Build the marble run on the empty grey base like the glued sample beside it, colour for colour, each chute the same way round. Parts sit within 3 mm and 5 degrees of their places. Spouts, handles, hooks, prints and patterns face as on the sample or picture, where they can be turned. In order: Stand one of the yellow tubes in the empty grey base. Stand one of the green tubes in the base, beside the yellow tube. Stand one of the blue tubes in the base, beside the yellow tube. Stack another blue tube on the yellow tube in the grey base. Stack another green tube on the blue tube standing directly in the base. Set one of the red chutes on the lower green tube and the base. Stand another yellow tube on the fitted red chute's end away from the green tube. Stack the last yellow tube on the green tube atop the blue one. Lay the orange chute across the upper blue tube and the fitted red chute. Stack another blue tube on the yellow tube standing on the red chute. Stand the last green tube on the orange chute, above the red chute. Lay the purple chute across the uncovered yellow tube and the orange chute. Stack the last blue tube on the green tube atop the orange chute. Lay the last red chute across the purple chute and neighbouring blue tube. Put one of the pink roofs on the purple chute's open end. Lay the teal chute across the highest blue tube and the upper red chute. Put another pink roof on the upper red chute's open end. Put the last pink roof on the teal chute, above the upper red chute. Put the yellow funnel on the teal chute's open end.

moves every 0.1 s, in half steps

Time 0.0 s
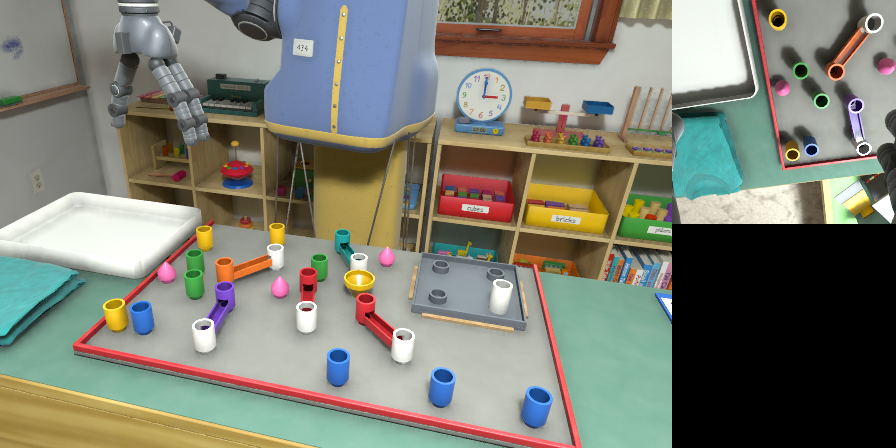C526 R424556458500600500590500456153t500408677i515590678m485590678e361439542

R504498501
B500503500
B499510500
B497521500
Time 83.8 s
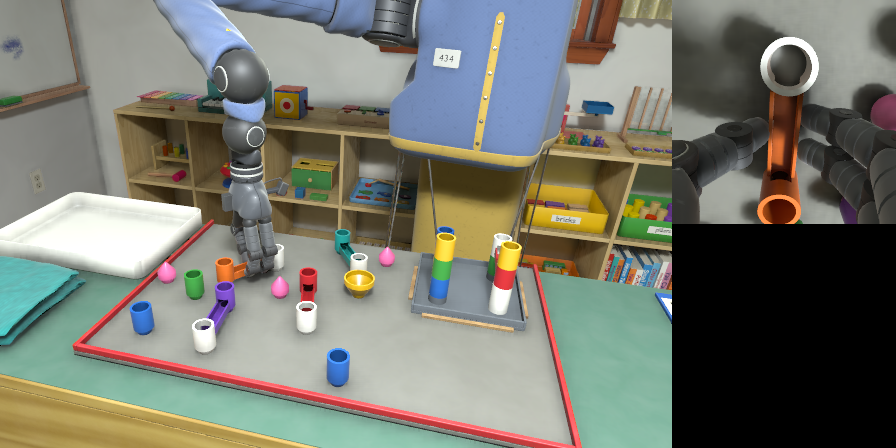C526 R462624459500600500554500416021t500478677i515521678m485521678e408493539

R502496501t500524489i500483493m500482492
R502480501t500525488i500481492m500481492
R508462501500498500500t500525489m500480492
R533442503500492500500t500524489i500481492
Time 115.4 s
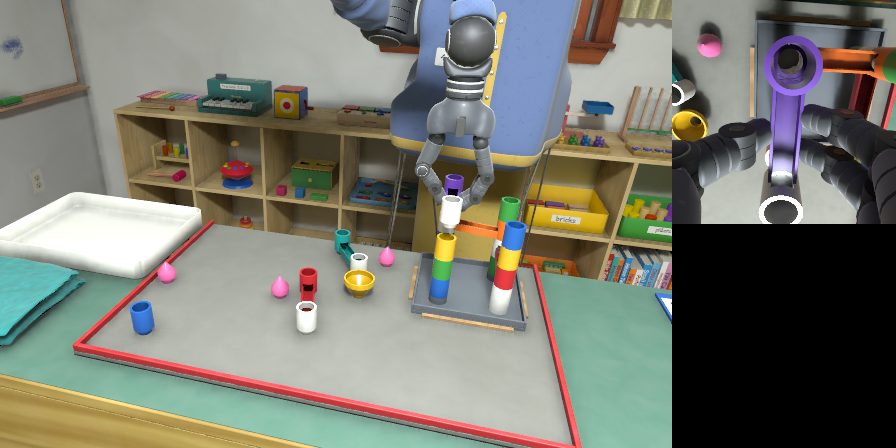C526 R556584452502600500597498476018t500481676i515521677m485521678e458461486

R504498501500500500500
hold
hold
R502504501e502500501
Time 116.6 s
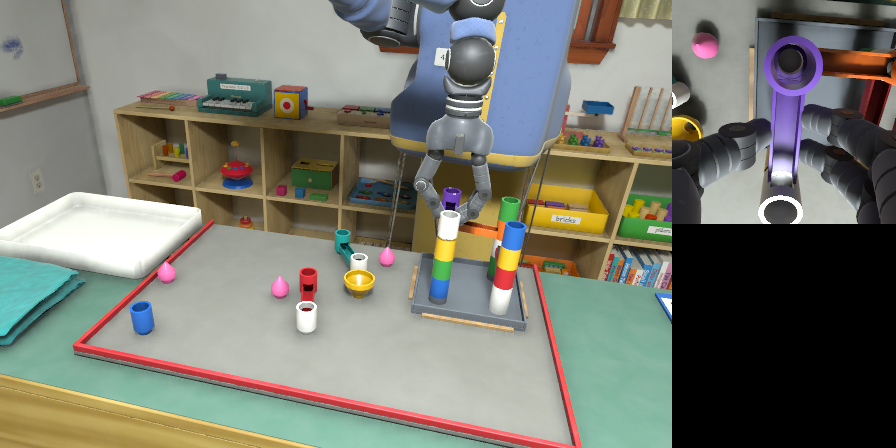C526 R556591452501600500597500476018t500481676i515521677m485521678e460465482

R502522501
R502518501
hold
R502516501500500500500
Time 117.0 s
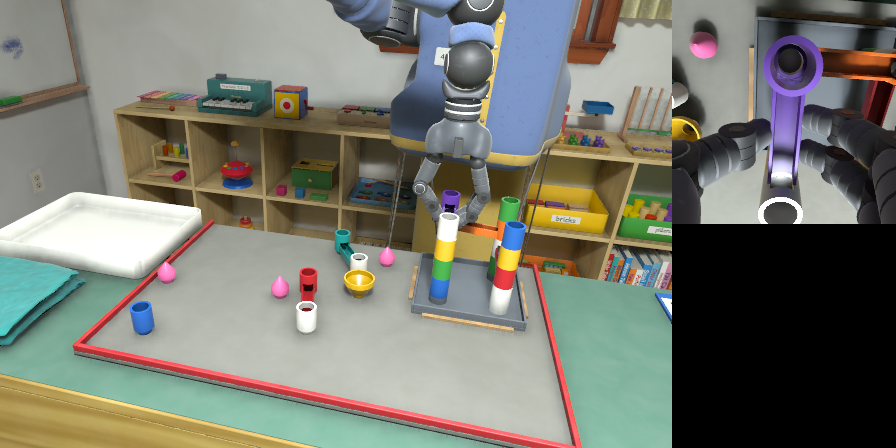C526 R556592452501600500597499476018t500481676i515521677m485520677e460466482

hold
Rt500518492i500486495m500485495
R502506501t500506498i500495499m500495499
R504498501t500499500i500501500m500501500
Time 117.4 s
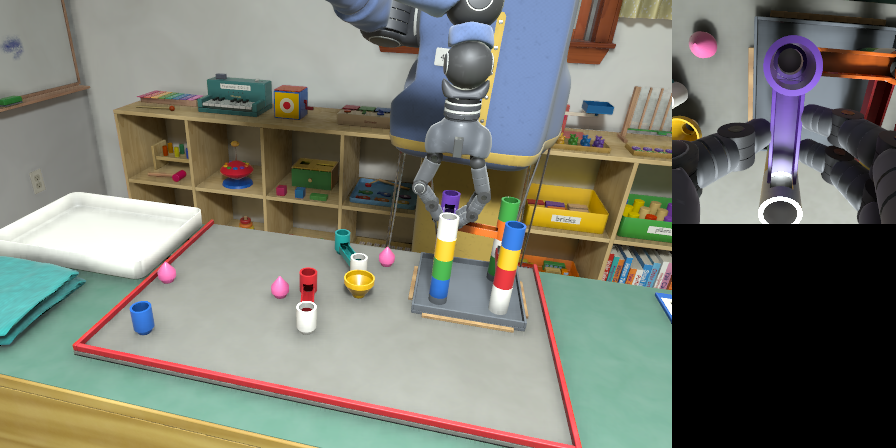C526 R556592452501600500597499477019t500480676i515521677m485521677e460466482

R502496501t500498500i500502500m500502500
Rt500497500i500503500m500503500
Rt500497500i500504500m500504500
Rt500490500i500508500m500508500
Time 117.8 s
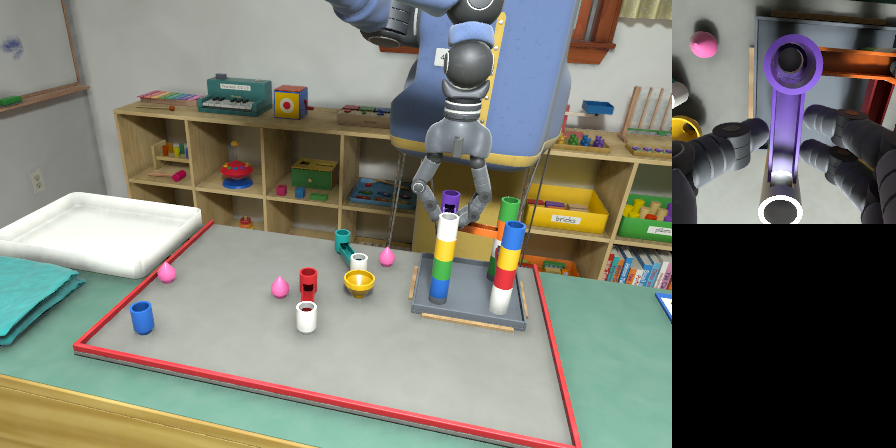C526 R556592452501600500597499476027t500476676i515525677m485525677e460466482

R504498501t500495501i500502501m500502501
R504488501t500491501i500507501m500507501
R504470501e498478512
R494446498t500495500m500505500e491462526
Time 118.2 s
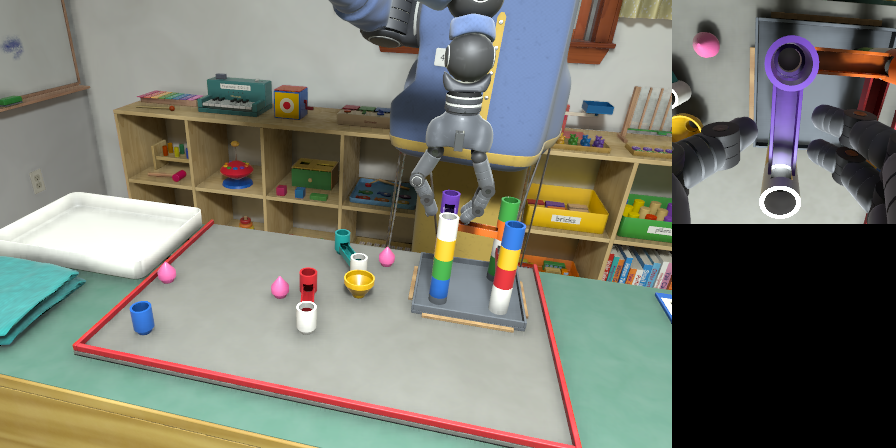C526 R556588452501600500597499476043t500467677i515532678m485531678e460464483

R482424496e482452540
R455430489
R427454479500498500500
R404488471
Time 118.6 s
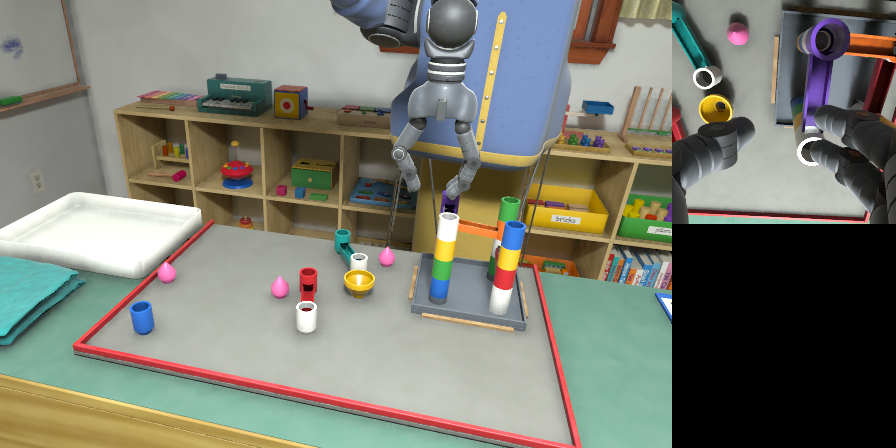C526 R544576449501600499597499477046t500465677i515533678m485533678e453456493

R399510469501498503500
R400522470501496503500e448520541
R402524470e449520542
R402522470499498502500e449522542
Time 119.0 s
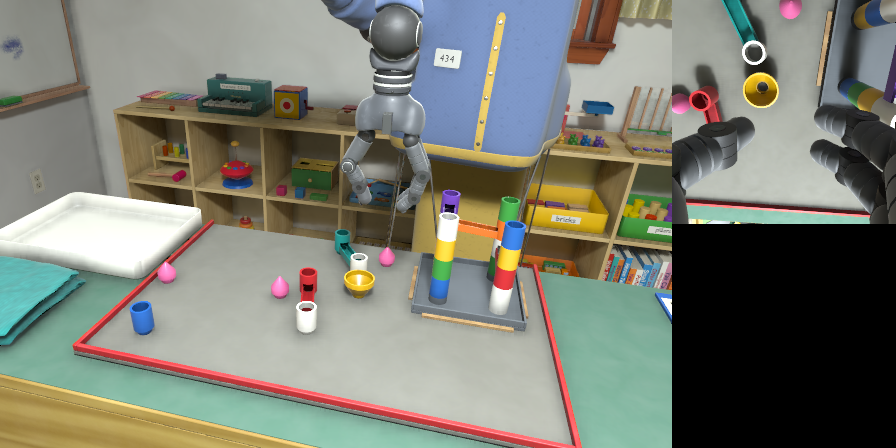C526 R522581442501600500598499479046t500465677i515533678m485533678e441460503

R402522472499496502500e453524539
R400524471e458524536
R400524471499496502500e461524533
R402522470e466522531
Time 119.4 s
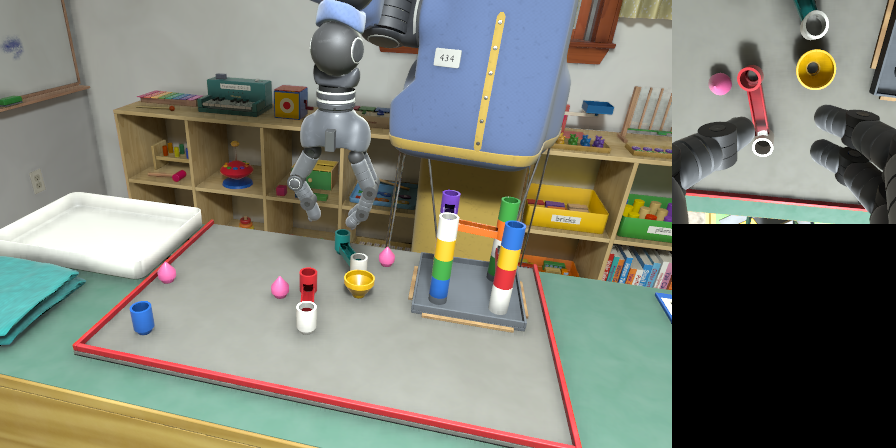C526 R500586436501600501598499482046t500465677i515533678m485533678e432465511

R402522470497498501500e469524529
R400524470499498504500e472524524
R400522471499496504500e476522521
R402524472499496502500e479522518
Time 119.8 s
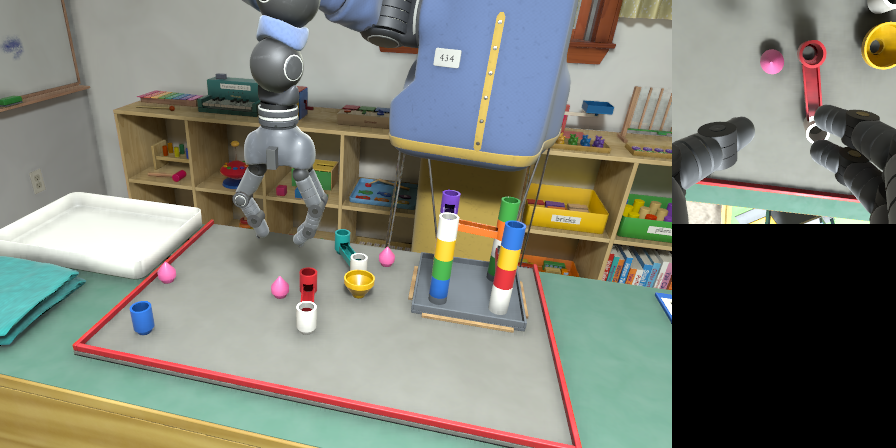C526 R478592430501600500599499484046t500465677i515533678m485533678e426469517

R402522470e482520515
R400522471499498502500
R400520471499496504500
R402522470
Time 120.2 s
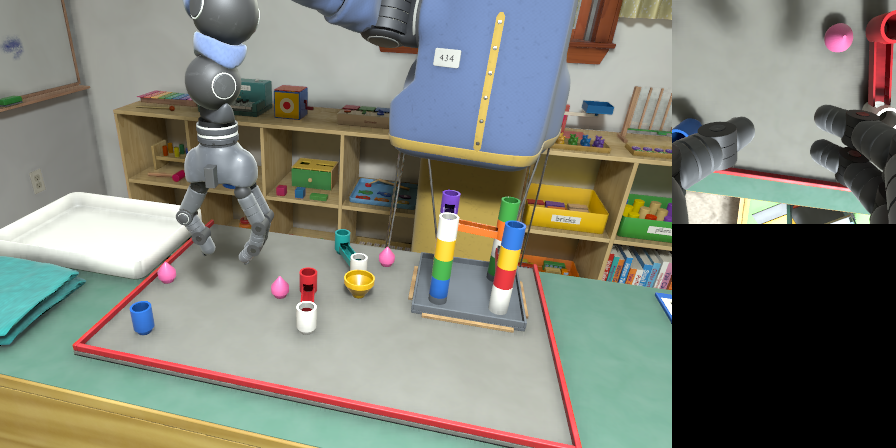C526 R457597424501600501599499487046t500465677i515533678m485533678e423473519

R402522470497496501500
R402524470e496522494
R400524470499498502500
R406526472499498504500
